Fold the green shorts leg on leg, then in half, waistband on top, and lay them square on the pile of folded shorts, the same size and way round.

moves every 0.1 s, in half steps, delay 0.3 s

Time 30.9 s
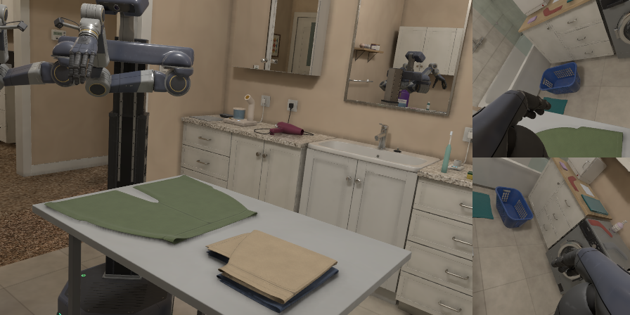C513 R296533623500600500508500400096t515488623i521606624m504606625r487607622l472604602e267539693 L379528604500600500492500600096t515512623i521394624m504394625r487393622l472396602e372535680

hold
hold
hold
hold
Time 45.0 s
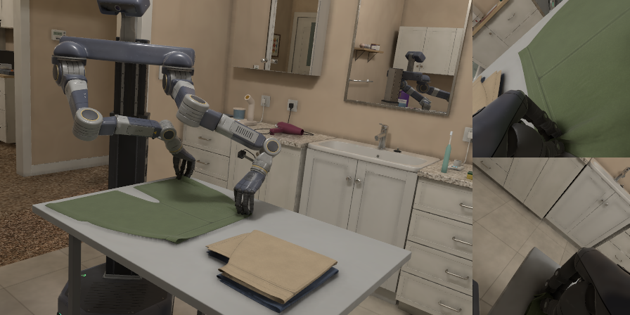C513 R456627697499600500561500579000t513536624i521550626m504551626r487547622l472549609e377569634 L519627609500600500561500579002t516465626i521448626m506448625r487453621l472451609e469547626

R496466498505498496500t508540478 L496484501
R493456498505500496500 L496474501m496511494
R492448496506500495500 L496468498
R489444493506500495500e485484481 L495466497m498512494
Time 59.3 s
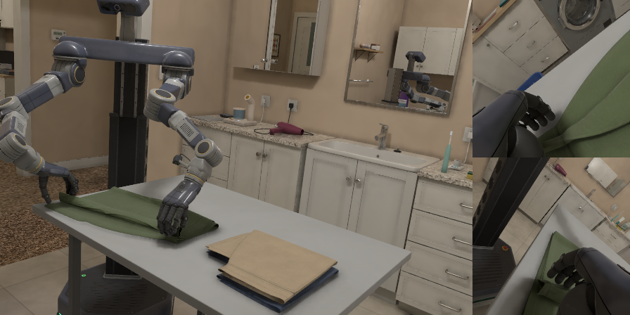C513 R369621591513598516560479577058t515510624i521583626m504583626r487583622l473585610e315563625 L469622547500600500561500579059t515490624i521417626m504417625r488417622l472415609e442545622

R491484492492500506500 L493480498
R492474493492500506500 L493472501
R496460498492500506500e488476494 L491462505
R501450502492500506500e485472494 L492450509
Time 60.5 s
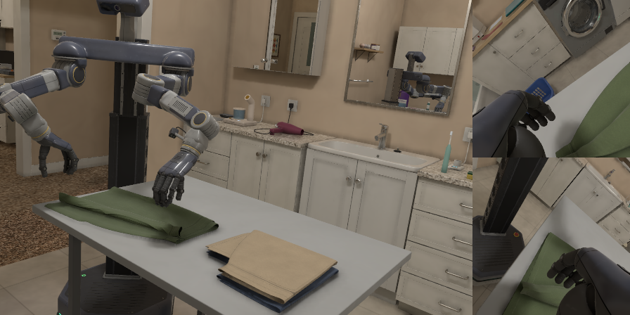C513 R368599588500600500561500579058t515511624i521583626m504583626r487583622l473585610e308551623 L464600550500600499561501579057t515489624i521417625m504417625r488417622l472414609e431532622

R500498503
hold
hold
R500498503
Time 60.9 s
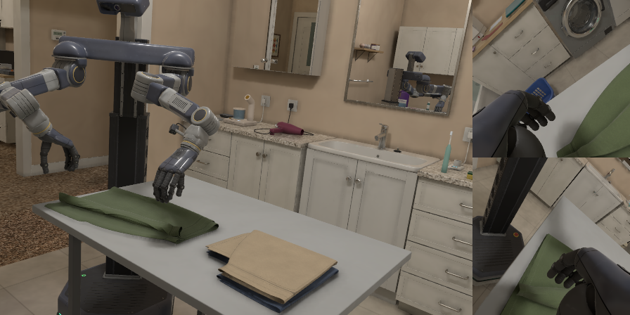C513 R369598588500600500561500579058t515511624i521583626m504583626r487583622l473585610e308550623 L464599550500600500561500579057t515489624i521417625m504417625r488417622l472414609e431531622

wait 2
L497506522502500499500
L493514546503500498500
L491522566505500496500
L489528576505500496500e453508515
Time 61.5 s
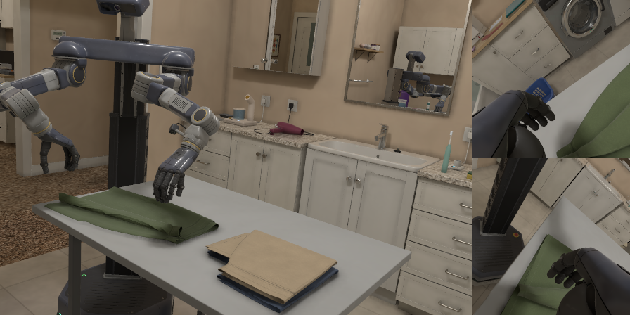C513 R369598588500600500561500579058t515511624i521583626m504583626r487583622l473585610e307550623 L464599550500600500561500579057t515489624i521417625m504417625r488417622l472414609e431531622

L486532575506500495500e454506516
L484534569506500495500e463510514
L482534558506500495500e464516516
L479536547506500495500e468516515
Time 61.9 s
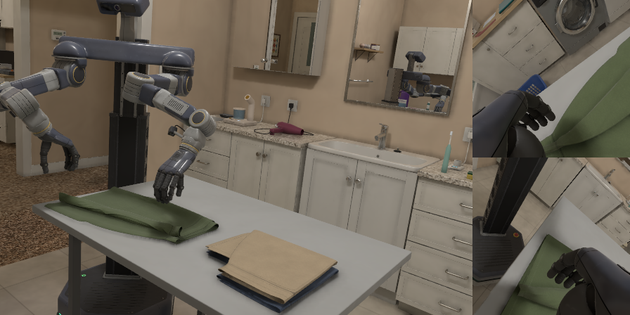C513 R369598588500600500561500579058t515511624i521583626m504583626r487583622l473585610e307550623 L462604563502600503561497579057t515489624i521417625m504417625r488417622l472414609e422532624

L477534539506500498500
L479534535504500499500
L481534531503500498500
L482532525503500498500
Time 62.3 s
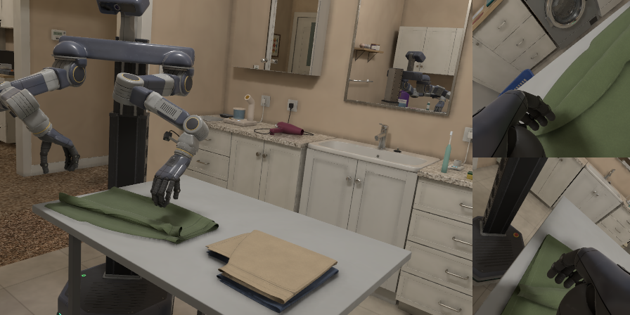C513 R369598588500600500561500579058t515511624i521583626m504583626r487583622l473585610e307550623 L458612576506600507561491579057t515489624i521417625m504417625r488417622l472414609e413534628

L487526518503500498500
L492520512
L493516503502500499500
L493512498
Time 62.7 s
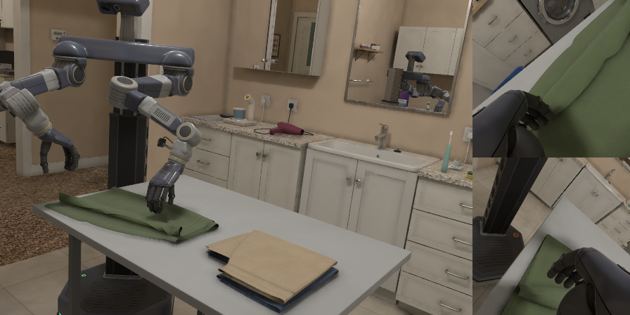C513 R369598588500600500561500579058t515511624i521583626m504583626r487583622l473585610e307550623 L454619582508599510560488579057t515489624i521417625m504417625r488417622l472414609e408538631

L491508492e503498498
L488504489
L487500487
L485498484
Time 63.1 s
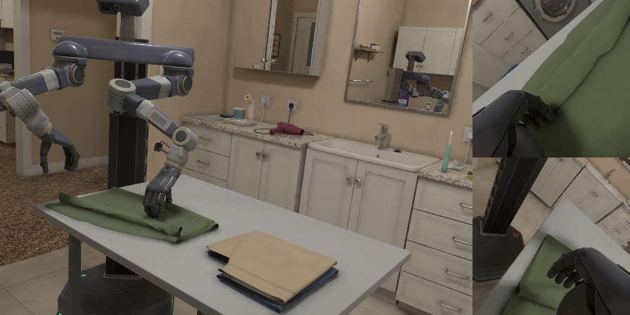C513 R369598588500600500561500579058t515511624i521583626m504583626r487583622l473585610e307550623 L452623583509599511560486579057t515489624i521417625m504417625r488417622l472414609e406541632

L483498482
L483498482
L484500480
L484500480
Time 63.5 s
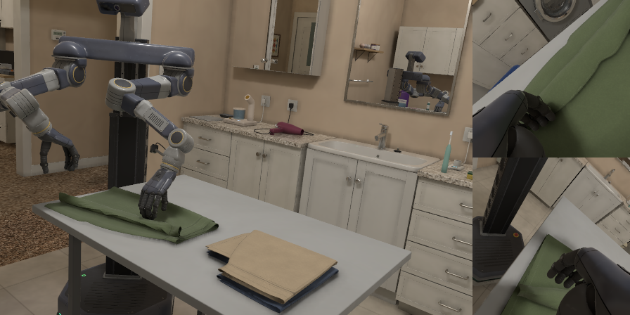C513 R369598588500600500561500579058t515511624i521583626m504583626r487583622l473585610e307550623 L449624580509599511560486579057t515489624i521417625m504417625r488417622l472414609e406540632

L483498482
L482498481
L482498481
L483498482
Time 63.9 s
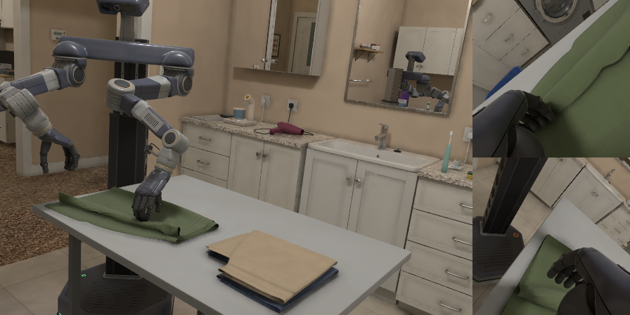C513 R369598588500600500561500579058t515511624i521583626m504583626r487583622l473585610e307550623 L445624575509599511560486579057t515489624i521417625m504417625r488417622l472414609e406540633

L483496482
L482496481e506496495
L482496481
L483494482
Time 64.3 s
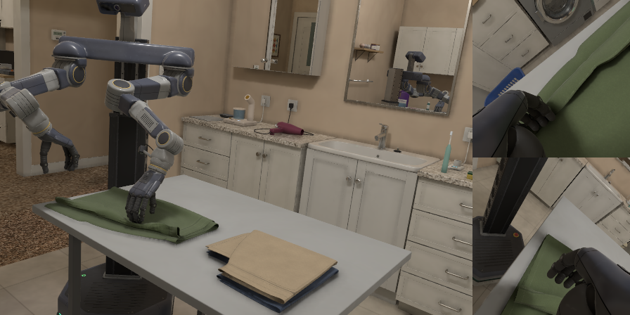C513 R369598588500600500561500579058t515511624i521583626m504583626r487583622l473585610e307550623 L441624571509599511560486579057t515489624i521417625m504417625r488417622l472414609e405541633

L483490482
L482486481
L485482484
L484478487
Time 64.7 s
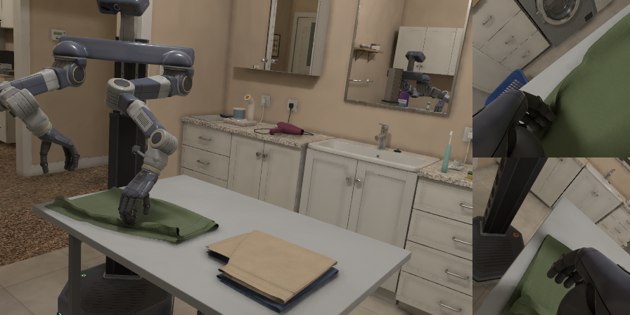C513 R369598588500600500561500579058t515511624i521583626m504583626r487583622l473585610e307550623 L438623567509599511560486579057t515489624i521417625m504417625r488417622l472414609e405540633

L487466490
L491456495
L493448503e493470501
L496444511e491466502
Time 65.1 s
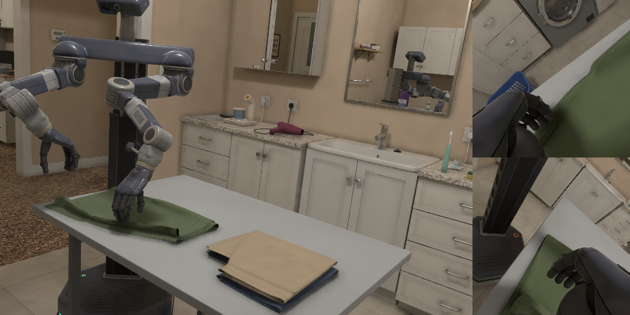C513 R369598588500600500561500579058t515511624i521583626m504583626r487583622l473585610e307550623 L434619562509599511560486579057t515489624i521417625m504417625r488417622l472414609e405539633

L498446517e486466508
L501452520
L501470514
hold
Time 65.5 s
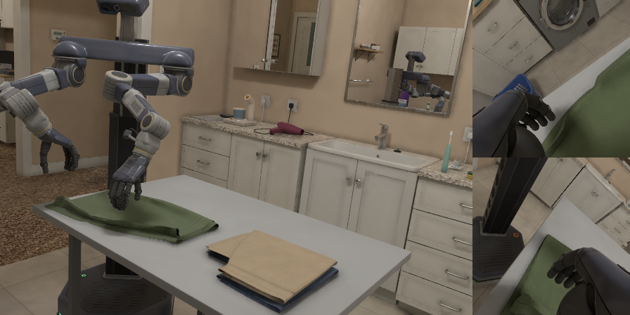C513 R369598588500600500561500579058t515511624i521583626m504583626r487583622l473585610e307550623 L432609562509599511560486579057t515489624i521417625m504417625r488417622l472414609e402533634

hold
hold
hold
hold
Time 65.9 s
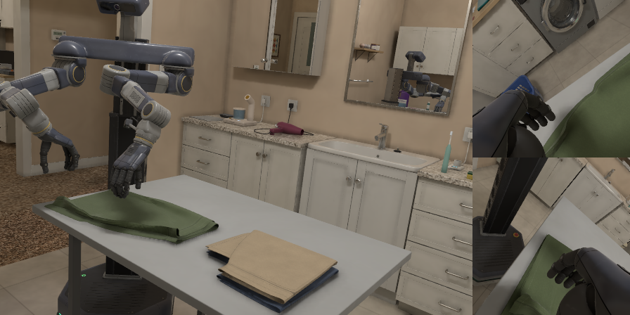C513 R369598588500600500561500579058t515511624i521583626m504583626r487583622l473585610e307550623 L431602564509599511560486579057t515489624i521417625m504417625r488417622l472414609e400529636

Re503500498 Le502516499
Le498542501
Le496564508
Le502566506
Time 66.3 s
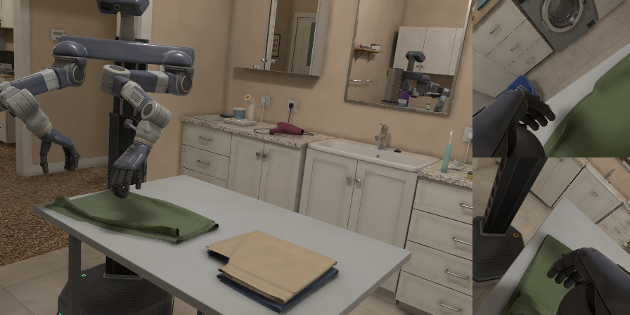C513 R369598588500600500561500579058t515511624i521583626m504583626r487583622l473585610e307550623 L431602564509599511560486579057t515489624i521417625m504417625r488417622l472414609e400529635

Le508566507
Le512568506
Rt500499500i500501500r500501500l500501500 Lt500501500m500499500r500499500e515560506
R503498500500504500500t500497500i500502500m500502500r500503500l500503500 L506498508498498501500t500503500i500497500m500497500r500497500l500497500e513548507
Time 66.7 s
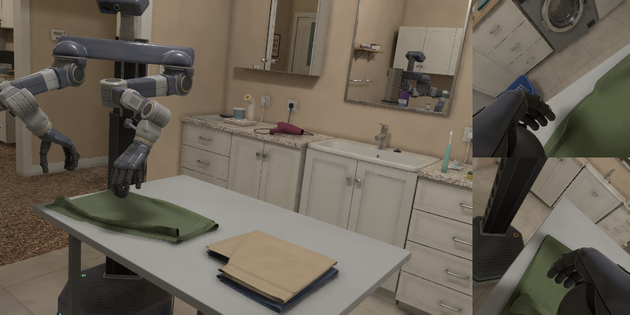C513 R369598588500600500561500579058t515511624i521583626m504583626r487583622l473585610e307550623 L431602564509599511560486579057t515489624i521417625m504417625r488417622l472414609e399539637

R505496496500510500500 L512494516498492501500e505532509
R507496492499514498500 L516490523498486501500i500498500l500499500e494518512
R510496490499520498500i500501500 L520488528496482501500
R513496487500524500500 L525484531494476502500
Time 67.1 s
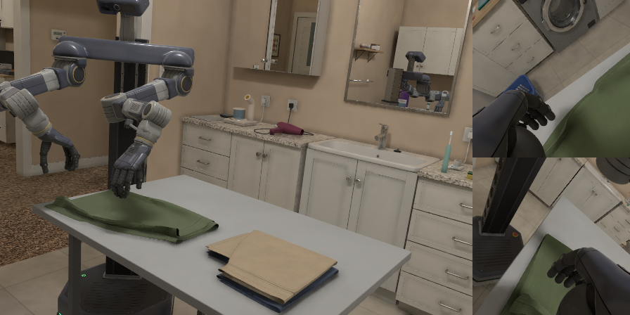C513 R369598588500600500563500578060t515509624i521584626m504584626r487585622l472588609e307550623 L432602565509599510559486579060t515491624i521416625m504415625r488415622l472412609e401553639

R518496483498528501500 L527486537496472501500
R521496481498532501500 L530488540496470501500
R521496481500534500500 L531490542494470502500
R522496483500534500500 L528490542494468502500
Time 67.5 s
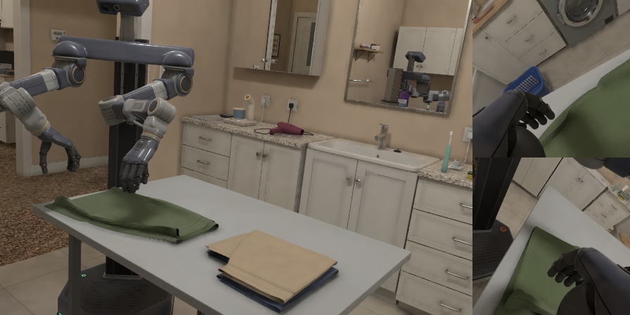C513 R371597585500600500575500567063t515508624i521585626m504585626r487586622l473588609e307551624 L436599571506599508546490588063t515492624i521415625m504414625r488414622l472412609e398556643

R525498483500534500500 L527492540494468502500e480500523
R526498482499534498500 L524494537494468502500e480498523
R526498482499534498500 L522496537496468501500e482502525
R526498482500534500500e499498498 L519498533496468501500e483502527
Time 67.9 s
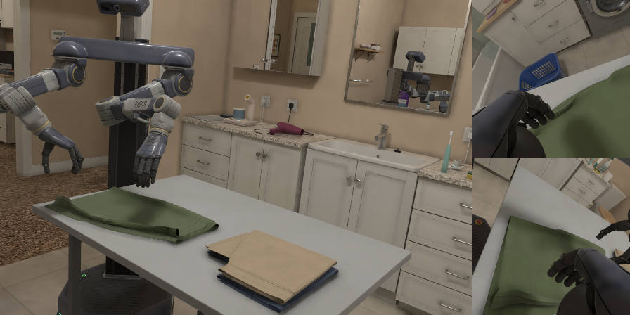C513 R376596580500600500589500545063t515508624i521585626m504585626r487586622l473588609e307552624 L442597579503600505524495597063t515492624i521415625m504414625r488414622l472412609e394558649

R528498483500534500500e502494496 L518498532494468502500
R529498482500534500500 L515500529495468504500
R529502482502536499500 L512502528498466504500
R533506484503536498500 L510504528498464504500
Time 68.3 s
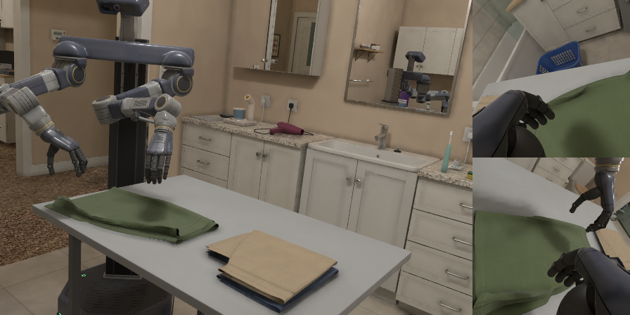C513 R380596576500600500597500524063t515508624i521585626m504585626r487586622l473588609e307552624 L446597586501600502503498600063t515492624i521415625m504414625r488414622l472412609e389558655

R536508487505534496500 L505508532498464504500
R537512488506534498500 L501512533498464504500
R538516487504536499500 L498516532497464505500e477492544
R542518489504536499500 L496518534497466505500e477486544
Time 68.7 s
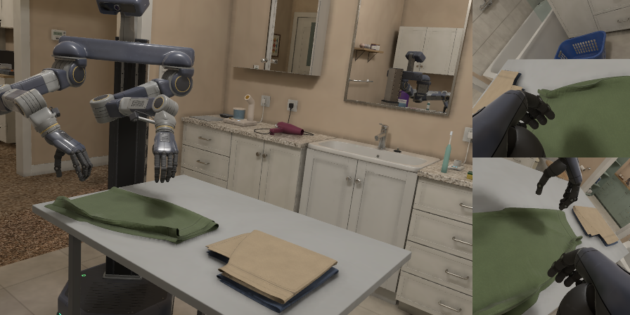C513 R388597571501600502600499494063t515508624i521585626m504585626r487586622l473588609e308553624 L449597592497600498473501596063t515492624i521415625m504414625r488414622l472412609e385558662

R542520492504536499500 L492520535498466504500
R543522493503534498500e520498489 L489524534498466504500
R543522493503532498500e522500490 L488524533498466504500
R541520493504530499500e525500490 L487522528498468504500
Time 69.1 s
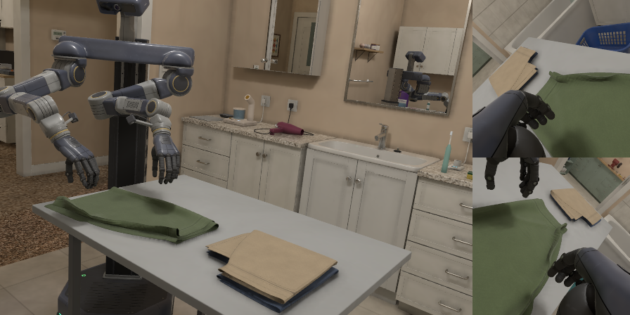C513 R396601568503600506594499467063t515508624i521585626m504585626r487586622l473588609e311554623 L448601599495600495449502586063t515492624i521415625m504414625r488414622l472412609e379556672

R536520497504526499500 L487520523498472504500
R529516498502522499500 L488518517498478504500
R523512497502518499500 L490514516500484503500
R516506500502510499500 L493510511498490501500
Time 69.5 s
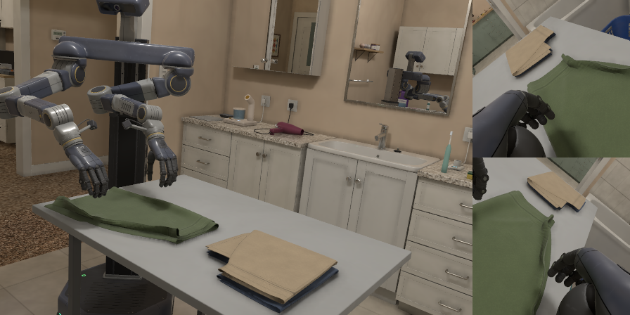C513 R405606567506599508584499446063t515508624i521585626m504585626r487586622l473588609e316554621 L445606605493599492429501570063t515492624i521415625m504414625r488414622l472412609e375552682

R507502502 L498504504500496500500
hold
hold
hold
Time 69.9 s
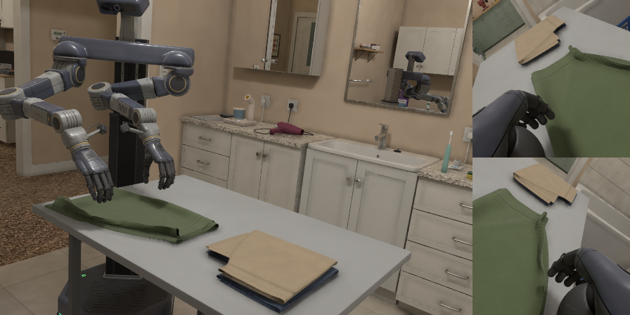C513 R410609566508599509578499437063t515508624i521585626m504585626r487586622l473588609e319555620 L443609608493599490422501562063t515492624i521415625m504414625r488414622l472412609e374549687

hold
hold
R501500502 L502500503
hold
R501500502
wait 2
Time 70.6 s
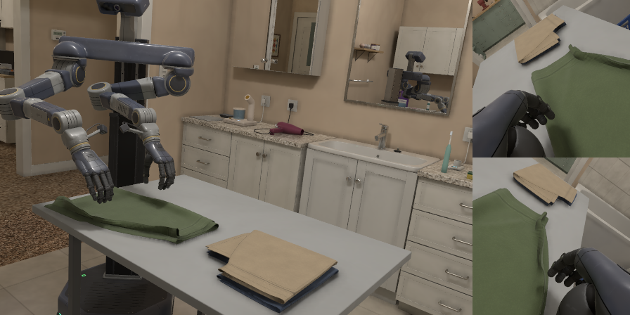C513 R410609566508599509578499437063t515508624i521585626m504585626r487586622l473588609e319555620 L443609608493599490422500563063t515492624i521415625m504414625r488414622l472412609e374549686

R501510502 L501512502
R503522500 L501524502
R504532502 L501532502498498501500
R504538502 L503536500
R504538499498498501500 L503538500500498500500
R504536499e514512502 L503538500
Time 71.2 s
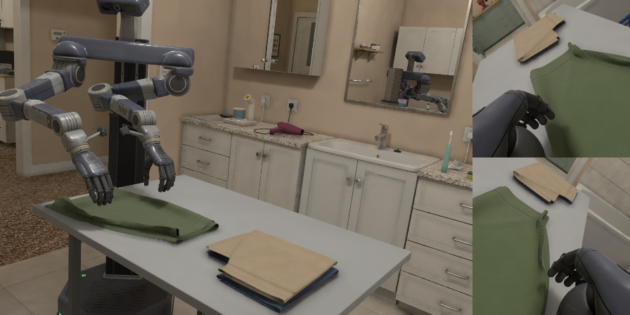C513 R410611566508599509578499438063t515508624i521585626m504585626r487586622l473588609e320556620 L443612608493599491422500563063t515492624i521415625m504414625r488414622l472412609e374551686

R503532500e511510501 L500534500
R501528502e510512503 L501528502500498500500
R502516503
L501504502
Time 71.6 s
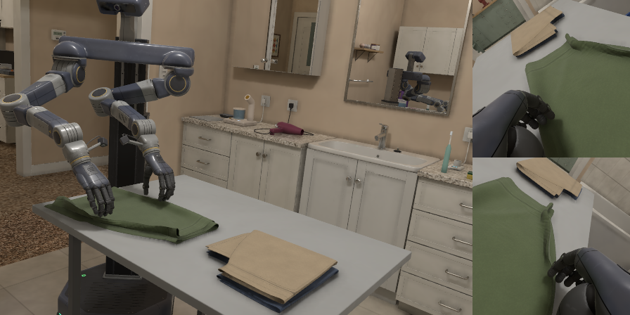C513 R411620565507599509579500438063t515508624i521585626m504585626r487586622l473588609e323560621 L443620607493599490421500562063t515492624i521415625m504414625r488414622l472412609e376555686

L501500502
hold
hold
R500502503 L500502503
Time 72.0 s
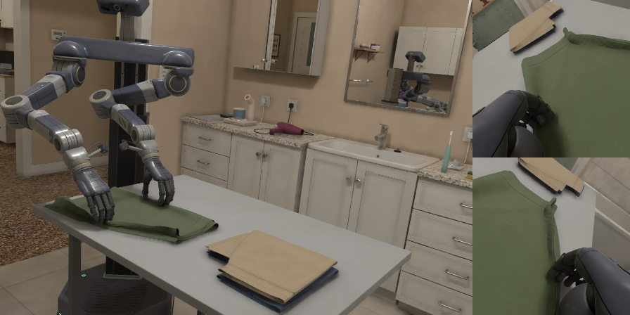C513 R411624565508599509579499438063t515508624i521585626m504585626r487586622l473588609e324561621 L443624607493599490421500561063t515492624i521415625m504414625r488414622l472412609e376557686

R500504503 L500504503
R501506502 L501504502
R502506503 L500504500
R502506503 L500506500
R502506503500498500500 L501506502
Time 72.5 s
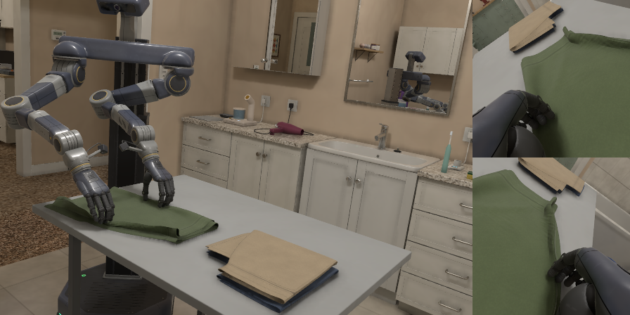C513 R411624565508599509579499438063t515508624i521585626m504585626r487586622l473588609e324562621 L443625607493599490421500561063t515492624i521415625m504414625r488414622l472412609e376557686

R502506503 L501506502
R501508504 L501506502
R501508504
R500510503 L498504501r500500499
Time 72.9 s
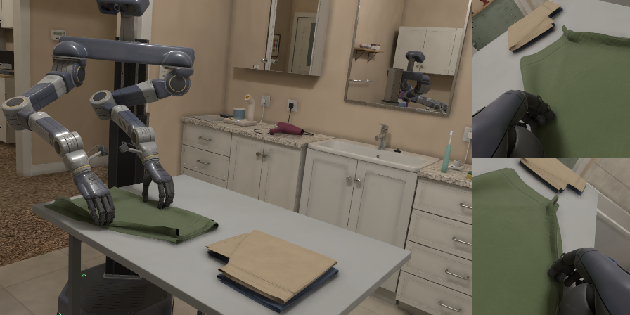C513 R411626565508599509579499439063t515508624i521585626m504585626r487586622l473588609e324562622 L443626607493599490421500561063t515492624i521415625m504414625r488414622l472412609e377558686

L500506500
R501508504m500501500 Lt501499500
Rt501501500
L498506501m501499501
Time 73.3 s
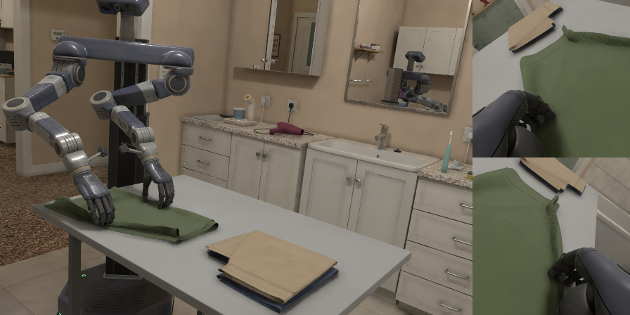C513 R411627565508599508579499439063t515508624i521585626m504585625r487586622l473588609e324563622 L443626607493599490421501561063t515492624i521415625m504415625r488414622l472412609e377558686

Lr499499501
R502506503
Lt500499501
Rm501501501
Lm500499501
hold
Rt501505500i500496500m500497501r500496500l500498500 Lt500498500i500504500m500504501r500504500l500505500
Rt500506500m500495500 Li500505500m500505500r500505500
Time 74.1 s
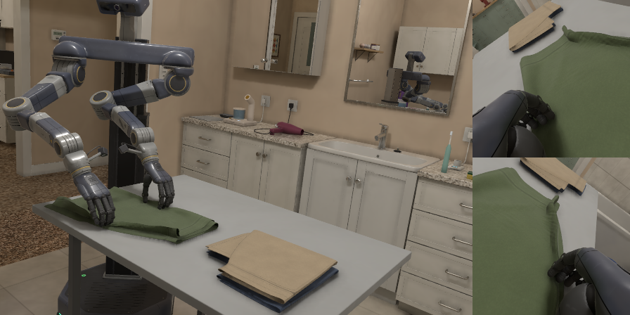C513 R411627565508599508579499439063t515508624i521585626m504585625r487586622l473588609e325563622 L443626607494599490421501561062t515492625i521415625m504415625r487414622l472412609e377558686

R501506504i500496500r500495500l500498499 Li500505500m500505500l500505500
Rt500505500i500495500m500495500r500495500l500497499 L500506503t500498499i500505500m500505500r500505500l500505500
Rt500505500i500495500m500495501r500495500l500496500 Li500505500m500505500r500505500l500505500
Ri500495500r500495499l500495500 Lt500497500i500505500m500505500r500505500l500505500
R500508503t500505500i500495500m500496500r500494499l500494500 Lt500495500i500505500m500505500r500505500l500505500
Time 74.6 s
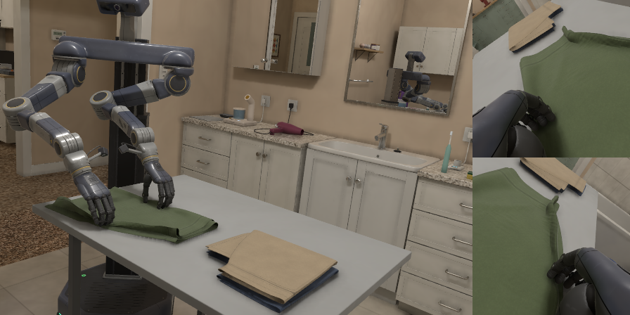C513 R411627565508599508579499439057t515510624i521582626m504582625r487582622l473586609e325563622 L443626607494599490421501561058t515491625i521419625m504418625r487417622l472418609e377558686

Rt500505500i500494500m500495500r500494500 L498506501t500494500i500505500m500505500r500505500l500505500
Ri500494500l500495500 Li500505500r500505500l500505500
R500506503t500505500i500494499m500496500r500495500l500494500 Lt500494500i500505500m500504500r500505500l500505500
Rt500505500i500494499m500496500r500495500 Lt500494500i500505500m500504500r500505500l500505500
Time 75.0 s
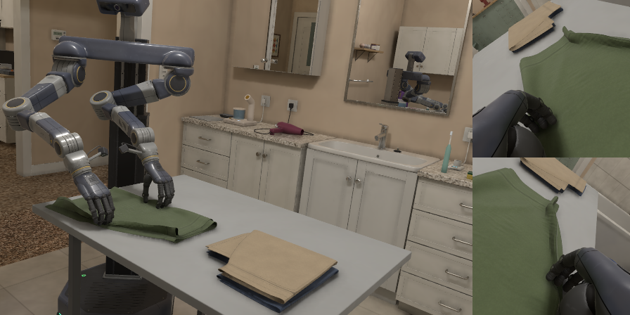C513 R411627566508599508579499439050t515513624i521577626m504578625r487575621l473580609e325563622 L443626607494599490421501561051t515490624i521425625m504422625r487422622l472424609e377558686

Rt500505500i500494500m499496501r500495500l500495500 Lt500494500i500505500m500504501r500505500l500505500
R500508503t500506500m499496500r500495500l500495500 Lt500494500i500506500m500504501r500505500l500505500
Rt500506500i500496500m500496500r500495500l500495500 Lt500494500i500506500m500504501r500505500l500505500
Rt500506500i500494500m500495500r500495500l500495500 L500508503t500494500i500506500m500505500r500506500l501505500
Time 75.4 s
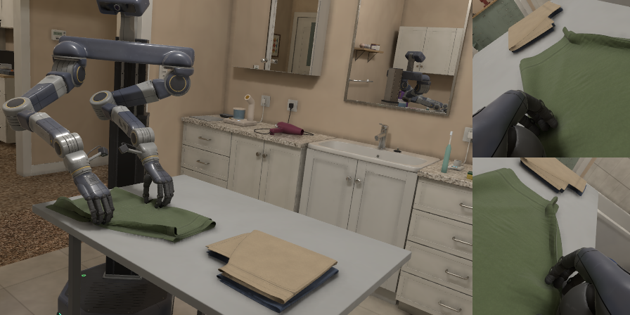C513 R411627566508599509579499439042t515515624i521571625m505574625r487569622l473573609e325563622 L443626607494599490421501561042t515485624i521431626m504427625r487427622l472431609e377558686

R498506501t500507500i500494500r500495500l500495500 Lt500493500i500506500m500505500r500506500l501505500
Rt499507500i500494500m500496501r500495500l500495500 Lt500493499i500507499m500505500r500506500l500505500
R500508503t499508499i500493499m500496500r500495500l500495500 L498506501t500492499i500507499m500504500r500506500l500505500
Rt499508499i500493499m500495500r500495500l500495500 Lt499492500i500506500m500504501r500506500l500505500
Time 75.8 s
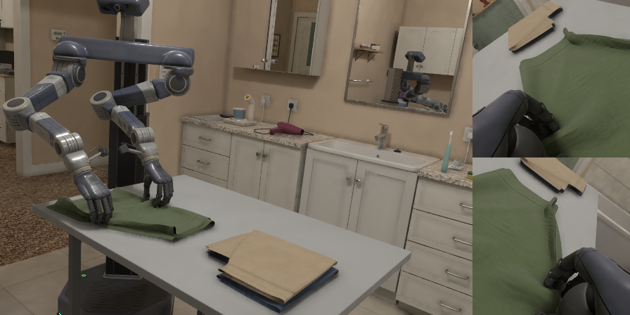C513 R411627566508599509579499439034t516518625i521566626m504569625r487563622l473567609e325563622 L443626607493599490421501561031t515481625i521437626m504432625r487432622l472437609e377558686

Rt500508500i500494500m500495500r500494500l500495500 Li500505500m500504501r500506500l500505500
Rt500502500i500495500r500494500l500495500 Lt500493500i500507500m500504501r500506500l500505500
Ri500494500m500495500r500494500l500495500 Lt500491499i500508499m500505500r500506499l500505500
Ri500493499m500495500r500494500l500495500 Lt500490499i500508498m500506500r500506499l500505500
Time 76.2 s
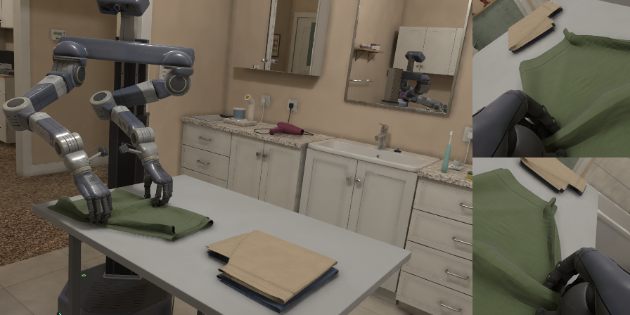C513 R411626566508599509579499439023t515523625i521558625m504565625r487556622l472560609e325563622 L443626607493599490421501561020t515475625i521443626m504438625r487439622l472443609e377558686

Ri500493499m500495500l500495500 L498506504t500496499i500505498r500506500
Ri499493498m500495500l500495500 Li499502499m500506500r500505500
R497508502m500494499 Lm500506500r500506500
Rt500513498i499495498m500498499r500501500l500499500 Lm500506499
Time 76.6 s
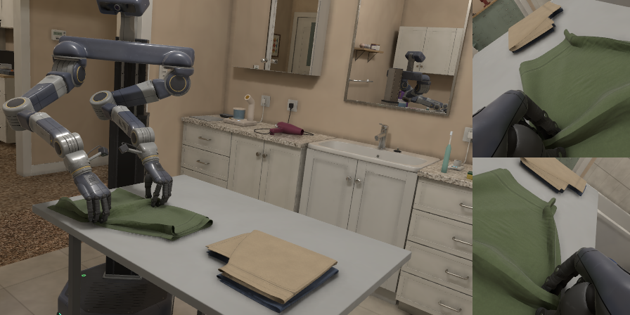C513 R411626566508599509579499439020t515523625i522555626m504561625r487550622l472555609e325563622 L444626607493599490421501561014t515473625i522447626m504441626r487444622l472449609e377558686

Rt502529492i499487495m500495497 Lt500491499i500502500m500501499
Rt504542483i498480490m501491495 Lt501479495i500508497m500503498
Rt505543479i496477488m501490495l500499500 Lt503465488i499515493m500507496
Rt504540480m500490496r500499500 Lt505454478i497523488m501511494
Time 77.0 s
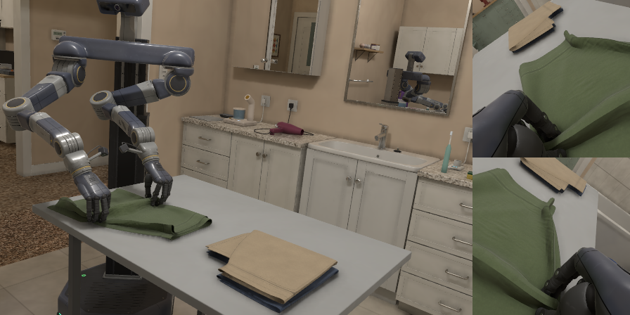C513 R411626566508599509579499439015t516523625i521549625m504556625r487547622l472550609e325563622 L444626607493599490421501561011t515475625i521451625m504448626r487451622l472451609e377558686

Ri496475487 Lt505455478i497524488m501511494
Rm500491496 Li498525487r502507497
Rt505540480m501490496 Lt505456478m499512494
Lt505455477
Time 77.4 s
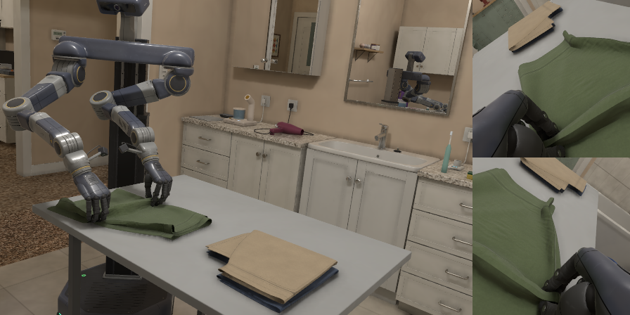C513 R411626566508599509579499439004t516533623i522550626m505553623r487548622l472549609e325563622 L443626607493599490421501561007t515471625i520450625m504448625r487452622l472451609e377558686

Lm501512494
Rm501490495 Lt506454477
Rt505541479
Rm502490495
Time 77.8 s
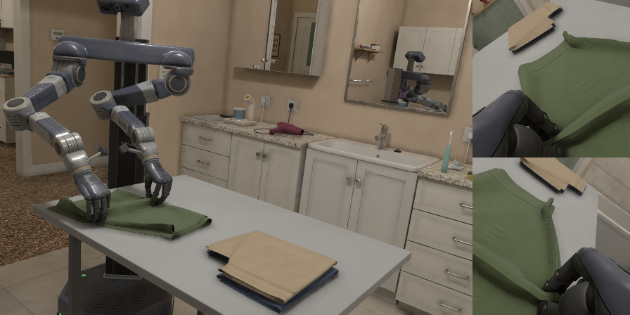C513 R411626566508599509579499439003t516533623i522550626m503552624r487547622l472549609e325563622 L443626607493599490421501561005t515470625i521451625m502450624r488454622l472451609e377558686

hold
hold
hold
hold
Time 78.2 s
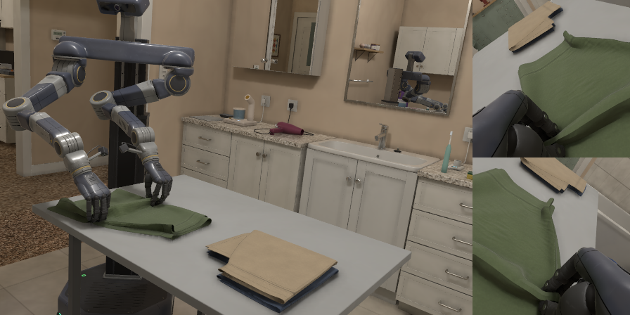C513 R411626566508599509579499439003t516533624i522550626m503552624r487547622l472549609e325563622 L443626607493599490421501561005t516470625i521450625m503450625r488454621l472451609e377558686

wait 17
R501502502 L500500503
R501496502 L500494503
R500488500 L500486500
R498480501 L501478502
R500472503 L501472504
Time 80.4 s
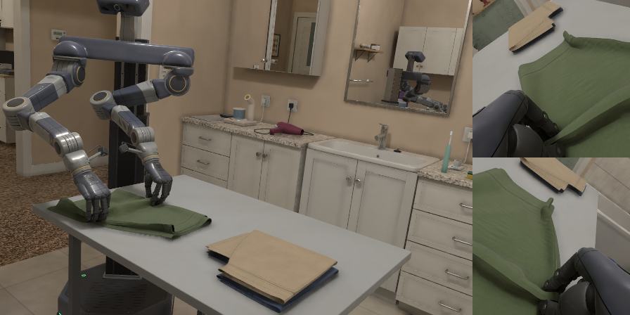C513 R411626566508599509579499439003t516533624i522551626m505552624r487547622l472549609e325563622 L443626607493599490421501561004t516470625i521450626m503450625r488454621l472451609e377558686

R501466504 L501468504
R501462502 L501464502
R501458502 L501460502
R501456502 L501456502
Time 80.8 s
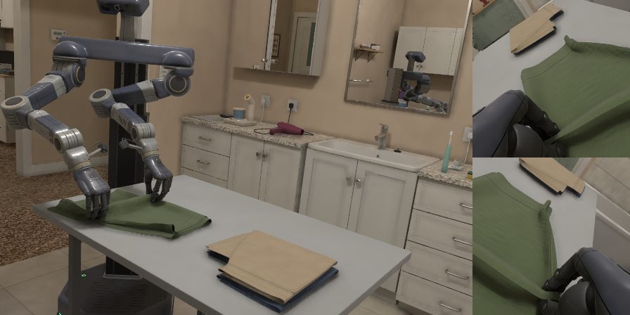C513 R411623566508599509579499439003t516534624i522551626m505552625r487547622l472549609e323562621 L443622607493599490421500561004t516469625i521450626m503450625r488455621l472451609e376556686

R501456502e495474491 L501454502
R501456502 L501456502
R500458503 L501460502
R500464503 L502464503
